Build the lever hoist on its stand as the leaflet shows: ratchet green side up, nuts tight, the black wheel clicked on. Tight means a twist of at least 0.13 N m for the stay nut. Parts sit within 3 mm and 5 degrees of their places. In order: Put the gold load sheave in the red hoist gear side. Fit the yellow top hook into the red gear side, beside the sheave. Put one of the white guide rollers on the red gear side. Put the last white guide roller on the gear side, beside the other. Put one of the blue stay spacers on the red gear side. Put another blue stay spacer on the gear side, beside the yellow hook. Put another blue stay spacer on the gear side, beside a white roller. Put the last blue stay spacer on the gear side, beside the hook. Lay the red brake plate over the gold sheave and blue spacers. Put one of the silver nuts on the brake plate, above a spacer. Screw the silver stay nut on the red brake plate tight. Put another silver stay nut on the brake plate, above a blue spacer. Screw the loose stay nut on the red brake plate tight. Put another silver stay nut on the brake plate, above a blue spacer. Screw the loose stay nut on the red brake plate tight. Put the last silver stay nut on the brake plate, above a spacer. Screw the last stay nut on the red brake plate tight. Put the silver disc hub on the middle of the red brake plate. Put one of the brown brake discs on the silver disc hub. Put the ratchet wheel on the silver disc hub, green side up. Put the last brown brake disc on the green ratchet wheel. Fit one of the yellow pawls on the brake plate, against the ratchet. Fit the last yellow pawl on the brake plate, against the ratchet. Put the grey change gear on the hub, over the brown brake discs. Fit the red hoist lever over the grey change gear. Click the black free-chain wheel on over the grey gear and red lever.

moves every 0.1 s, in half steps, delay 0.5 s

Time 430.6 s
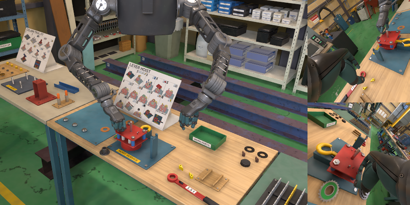C528 R456719580500600500565500424004t518533606i518561609m507544566r490541558e385651666 L539686541500600500593500537016t515475625i515430625m506457574r490460566e583620632

R496500504500574502500e542504472
R496500502500544502500t500504499r500501500e513496473
R498500502500516502500t500502499i501496498
R498500502500496502500t499500500i500501500r500499500
R498502502500460502500t500498500i500503500r500499500
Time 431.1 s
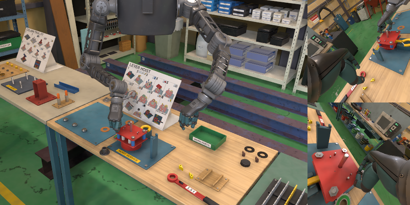C528 R456719580501600501476501403005t518533606i518561609m507544563r489542556e410666681 L539686541500600500593500537016t515475625i515430625m506457574r490460566e583620631

R498504500500416500500t499495501i499505500e404476501
R498502500500384500500i499505500
R500498498498374498500t500498500
R502498498498380498500m500499504r500499503
R500498498500394498500t500500499m500499506r500499505
